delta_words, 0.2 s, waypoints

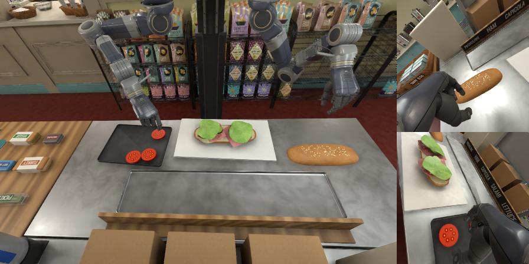R -217 542 546, -4 100 4, 63 6 -77, 41, tips 15 8 118, 15 85 119, 6 43 74, -9 40 66, -21 39 60. L 445 461 517, 0 100 0, -4 0 100, 18, tips 15 -24 124, 15 -69 125, 6 -43 74, -10 -40 66, -21 -39 60. Base. Camera 617, -4 74 67, 100 5 0

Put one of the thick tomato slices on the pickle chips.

R right 4 down 28 away 3 tipnear 2 ccw 2 tipright 2 close 1t500500500i500500500m500500499r500500500l500500500 L right 0 close 1t500500500i500500500m500500500r500500500l500500500 B500500500
